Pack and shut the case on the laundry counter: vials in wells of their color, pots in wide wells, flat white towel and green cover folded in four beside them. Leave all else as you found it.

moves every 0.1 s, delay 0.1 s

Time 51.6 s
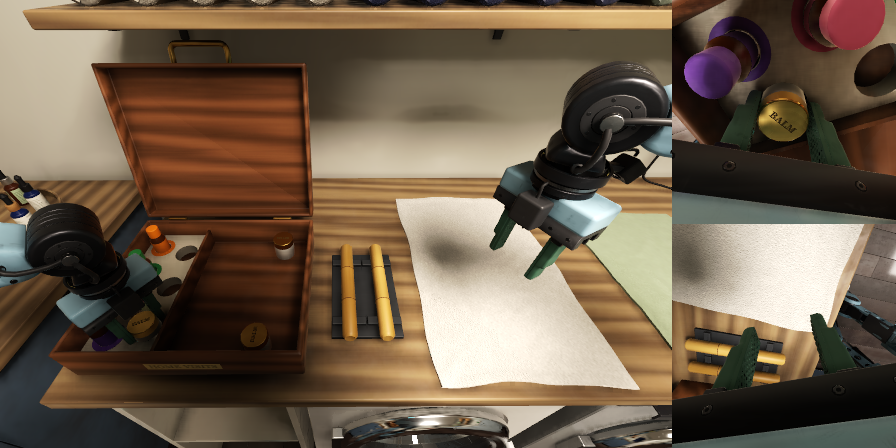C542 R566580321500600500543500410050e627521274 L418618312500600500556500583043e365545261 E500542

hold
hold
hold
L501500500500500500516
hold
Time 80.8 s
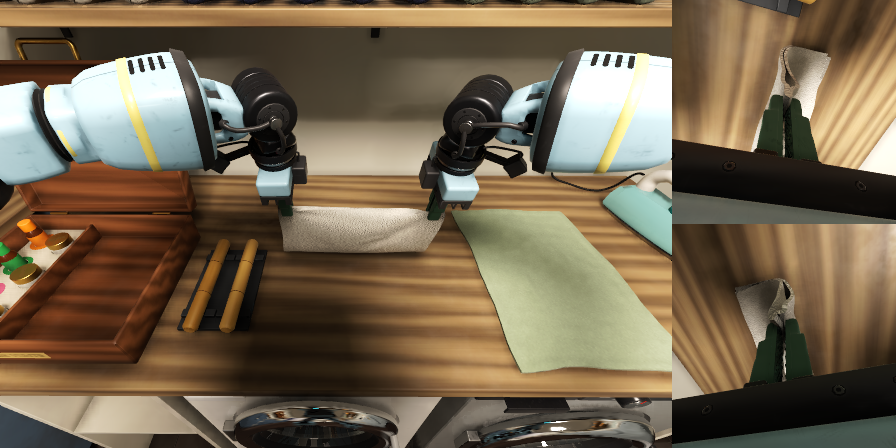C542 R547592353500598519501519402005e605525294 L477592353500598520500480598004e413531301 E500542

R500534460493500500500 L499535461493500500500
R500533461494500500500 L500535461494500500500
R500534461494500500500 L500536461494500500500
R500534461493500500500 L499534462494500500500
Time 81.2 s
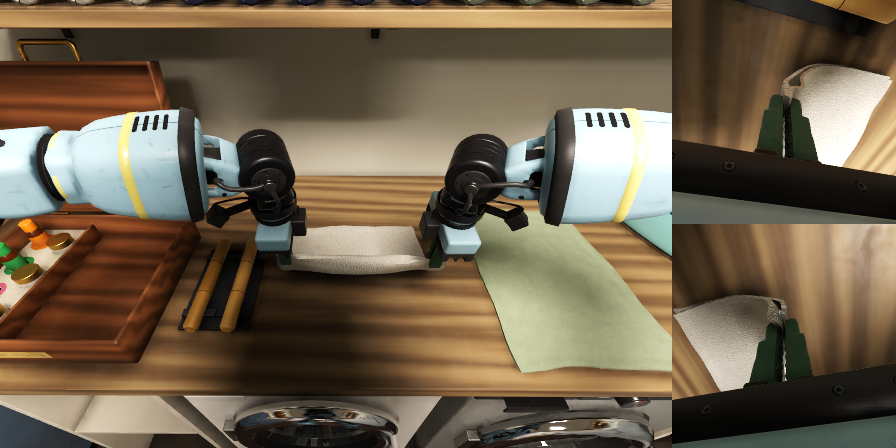C542 R548607336500599511501511401005e611530292 L477607336500599511500489599004e408537300 E500542

R500534460493500500500 L499534461494500500500
R501533461494500500500e505512499 L499534461494500500500
R500532462494500500500 L500533462494500500500
R500526467495500500500 L500527468495500500500
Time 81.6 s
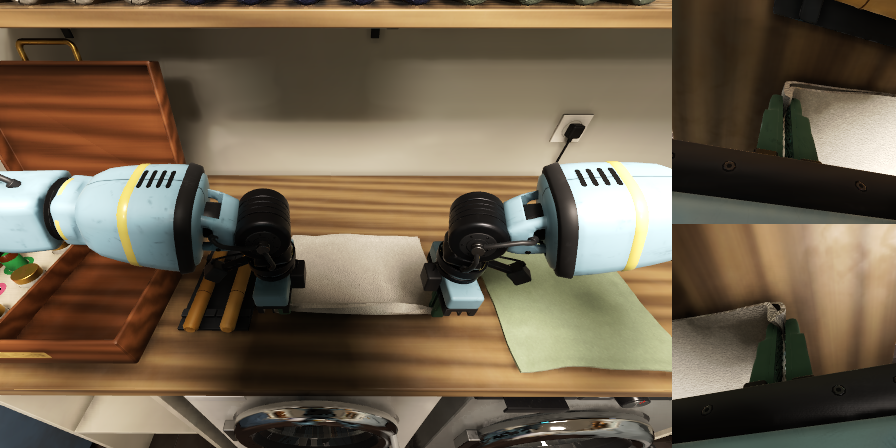C542 R548621320500600502501502400005e613535292 L477622319500600503500497600004e406545300 E500542

R500518474497500500500 L500519475496500501500
R501509485498500500500 L499509486
R501506493 L499505493
hold
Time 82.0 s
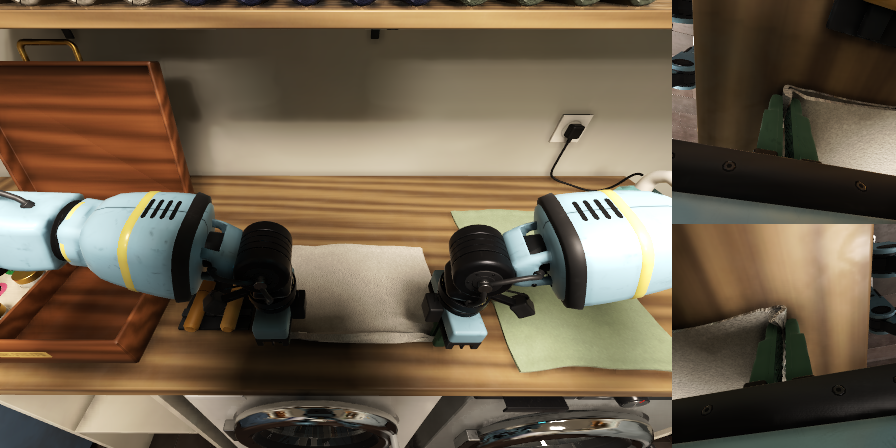C542 R548625313500600501501501400005e614538291 L478626313500600501500499600005e406547300 E500542

hold
R500500501500500500500 L500500500500500500500
hold
hold
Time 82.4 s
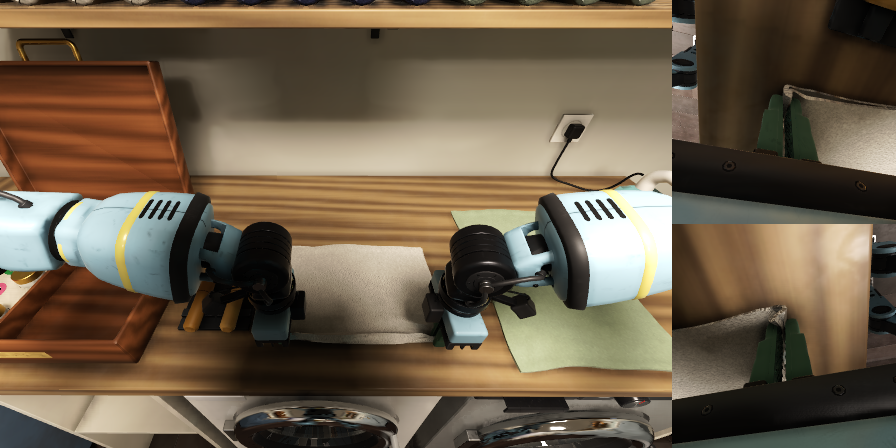C542 R548625313500600502501502400005e614537291 L478625312500600501500499600005e406547300 E500542

hold
hold
R500500500500500500500 L500500500500500500500
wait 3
R500500500500500500500 L500500500500500500500
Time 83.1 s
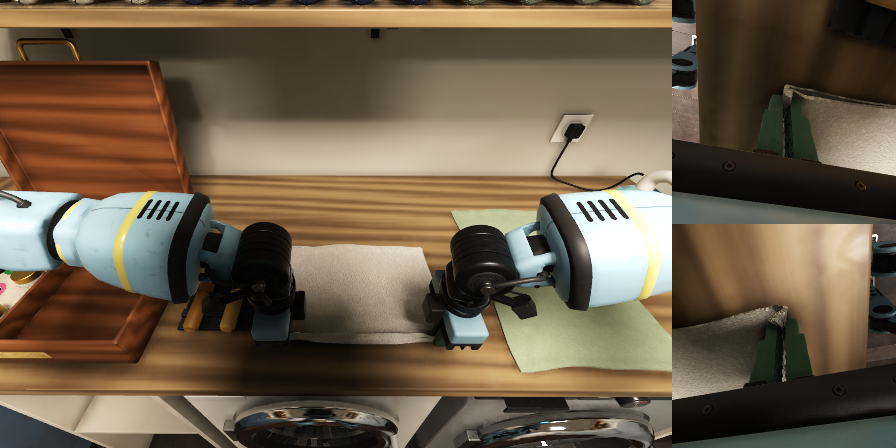C542 R548624313500600502501502400005e614537291 L478625312500600502500498600004e406547299 E500542

hold
hold
hold
R500501500499500500525 L500501500500500500526
hold
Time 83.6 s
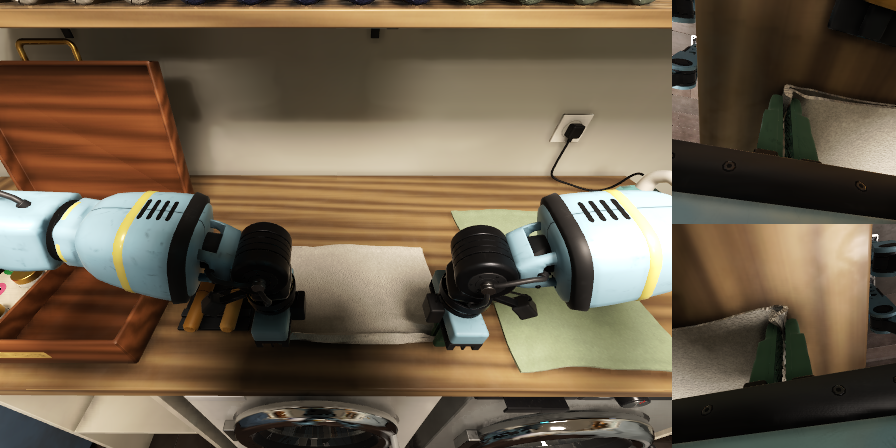C542 R548624313500600502501502400011e615537291 L478625312500600502500498600009e406547299 E500542

R500501500500500500500
R500500501
R500500500 L500500500
R500502492497500499500 L499502493498500500500
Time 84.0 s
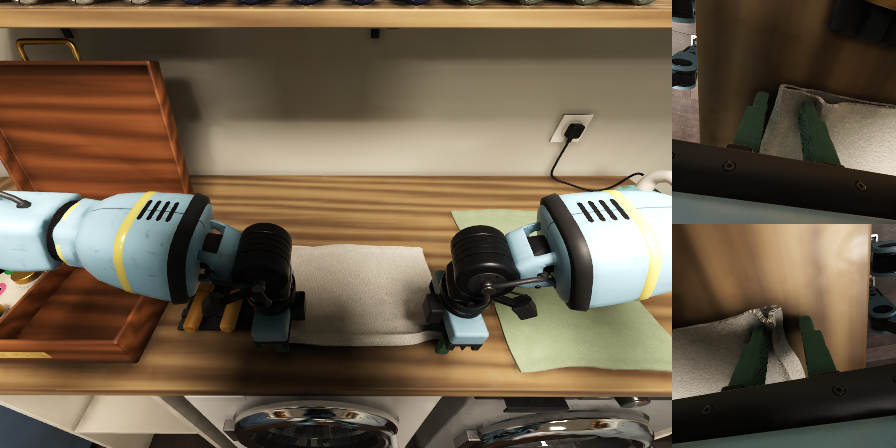C542 R548624313500600502501502400030e615537291 L478625312500600502500498600030e406547299 E500542

R501504482 L499503483497500500500
R501500478498500500500 L499499479
R500493479499500500519 L499492480500500500519
R498480488 L501479489
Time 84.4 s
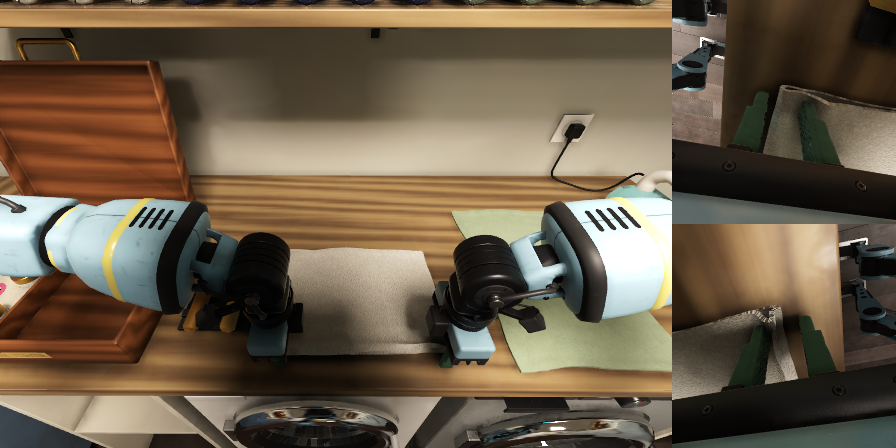C542 R548624305500600500501500400034e616537289 L477624304500600500500500600034e404547299 E500542

R494469497500499500500 L504468501500501500500
R491473502500490500500e493483501 L509473513500509501500
R488487503501480499500e487488507 L514487522501520501500
R486497505501475498500 L518496528501525502500
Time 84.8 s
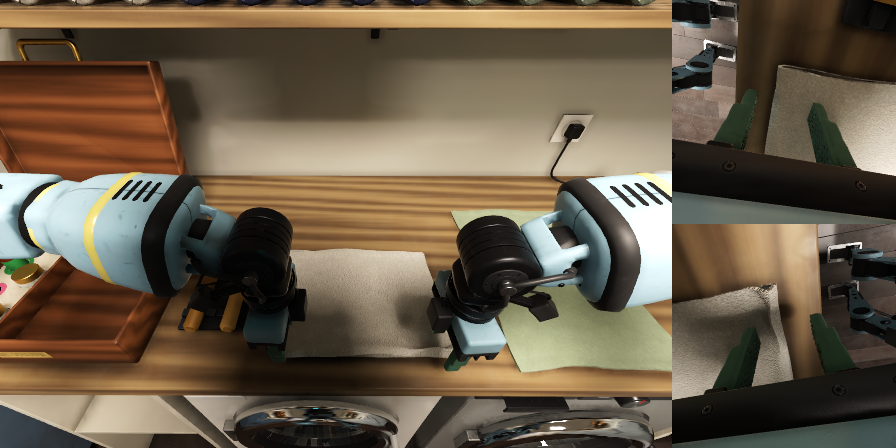C542 R543613305501600501520501402050e614531290 L482613310499600501519499598050e407541300 E500542

R483500505501474498500 L520500530501526502500
R481501504501475499500 L521501531502526501500e526499508
R481501504502475499500 L521501531502525501500
R481502504502474499500 L521501532502525501500
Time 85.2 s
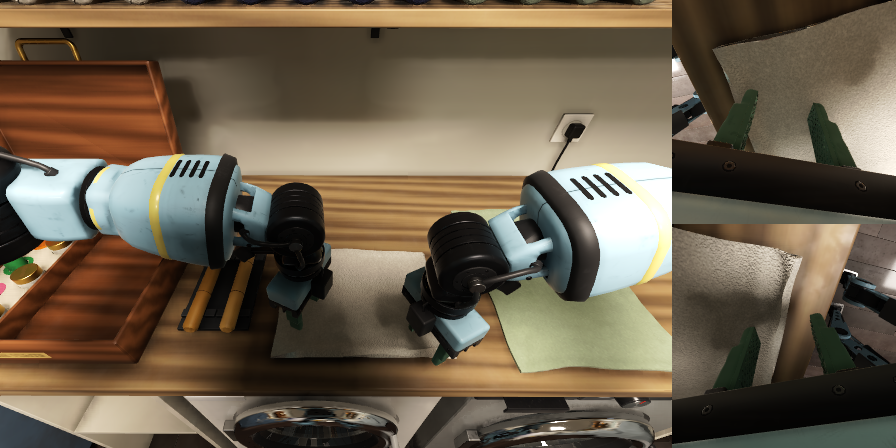C542 R535614307503600504556502417050e606530295 L491614324497600504554498584050e418541304 E500542

R481502504502474499500 L521503531502526501500
R481501505502474499500e481498509 L521502531502526501500
R481501505502474499500e481497508 L521501532502526501500
R481502505501475499500e481499508 L521501531503526501500
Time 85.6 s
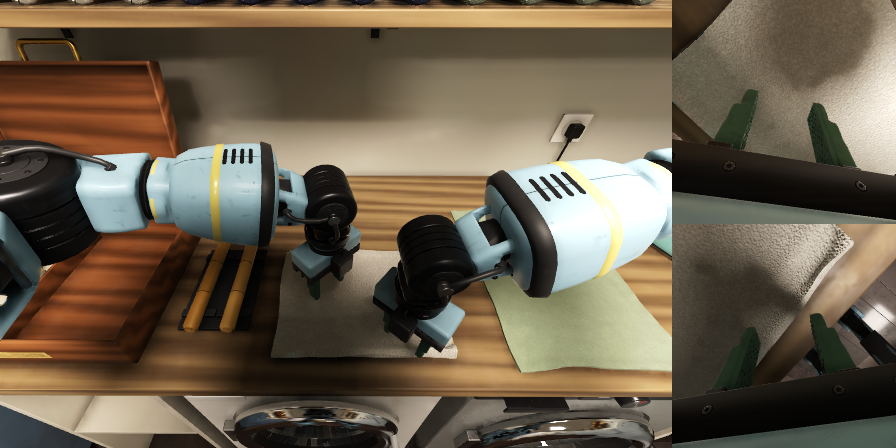C542 R528614308503600507581502441050e597530299 L498615336497600507579498561050e430544306 E500542

R481502504501475499500 L521502531503526501500
R480501504502474498500 L522503531502526502500
R481501504502474498500 L521501532502526502500
R481502504502474499500 L521502531503526502500
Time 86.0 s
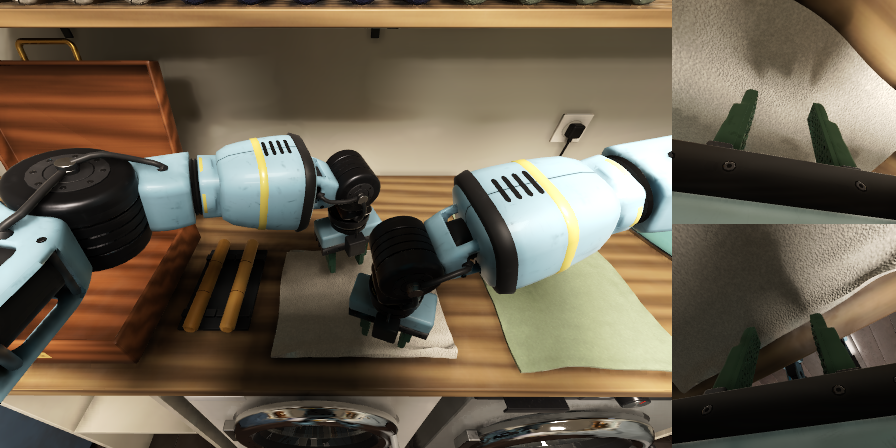C542 R520615310502599510597500476050e589530302 L507615350499599510597499526050e443547306 E500542

R481502504502475499500 L521502531503525501500
R487501503501483499500 L514500521502517501500
L505500508
R499500500
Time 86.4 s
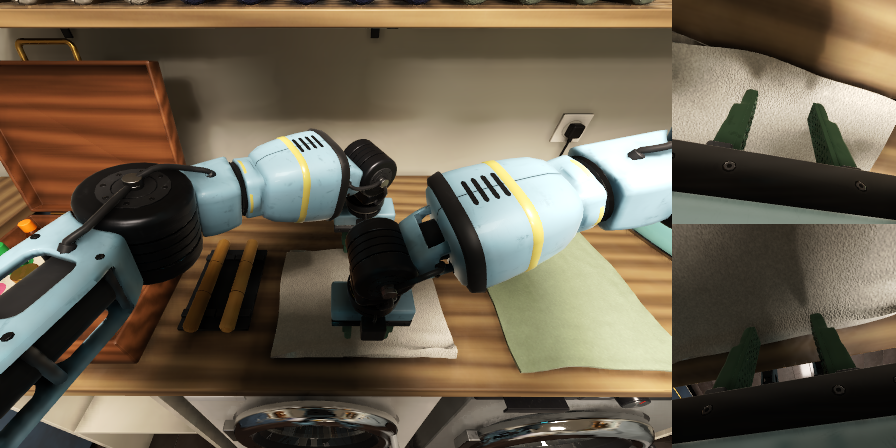C542 R514615311501599512600499501050e585531304 L513615359500599512600500501050e454549305 E500542

hold
hold
hold
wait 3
R502505501501499501500 L499505501500501500500
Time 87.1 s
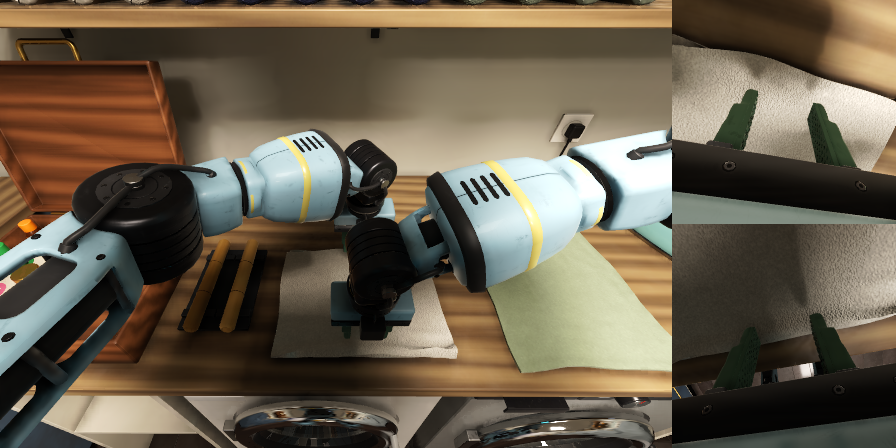C542 R514615311501599512600499500050e585531304 L513616359500599513600500501050e454549305 E500542

R506518504502498501500 L496518505501503499500
R509527505502497501500 L496528507501504499500
R506527504 L497527505
R502519502 L500519502
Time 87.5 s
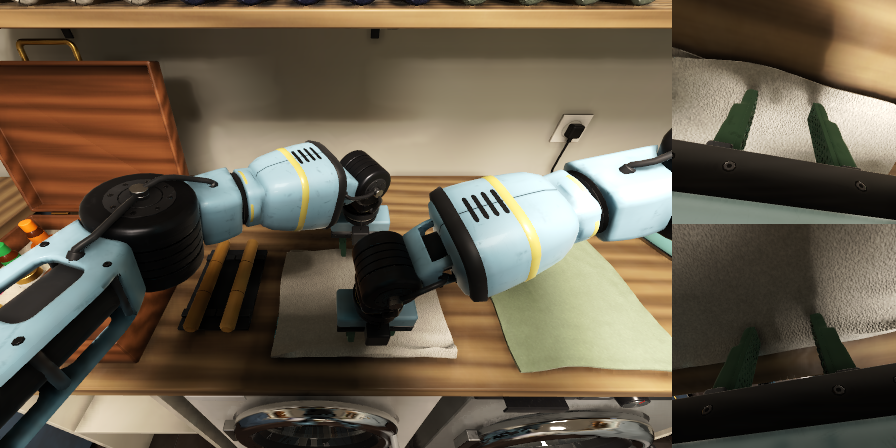C542 R517625313499599514600501504050e587537304 L512625361501599514600499497050e454554305 E500542

R501511500 L500511500
R501509500
R501506500 L500506501
R501505500
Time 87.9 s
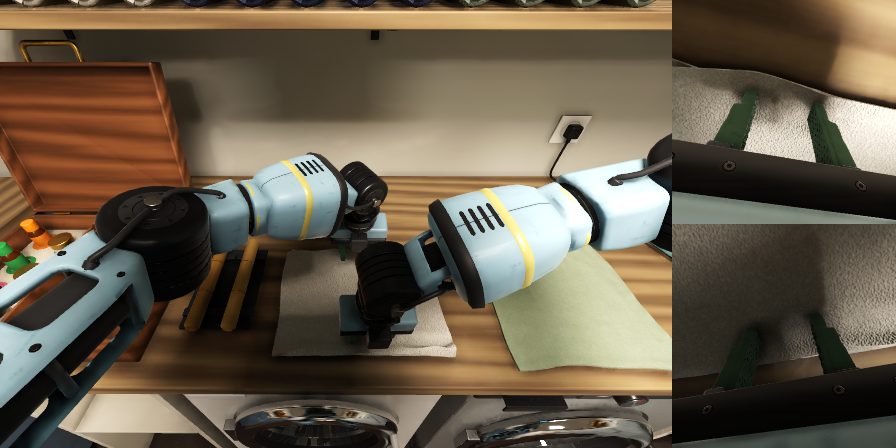C542 R517625314499599515600500504050e587538305 L512626362501599514600500497050e455556305 E500542

R501504500 L500505500
L500503500
R501503499
R501502499499500500490 L500503500500501500490
